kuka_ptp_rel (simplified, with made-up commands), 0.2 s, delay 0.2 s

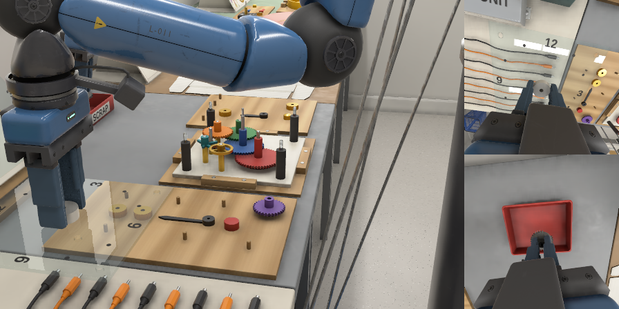R joints -6 36 48 0 -74 0, 668 -155 71, 17 2 -99, 10 -100 0, 13. L joints 34 6 104 0 -110 -34, 399 428 128, 0 0 -100, 0 -100 0, 33. Torso joints 831. Base. Camera 86 940 440, 21 -89 -40, -97 -22 -1

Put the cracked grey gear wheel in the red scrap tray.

R: PTP_REL {A1 0.01, A2 0.82, A3 -3.89, A4 0.02, A5 3.62, A6 -0.01}
R: GRIP(0.4)
L: PTP_REL {A1 0.07, A2 -0.08, A3 0.15, A4 0.03, A5 -0.03, A6 -0.06}
L: GRIP(0.0)
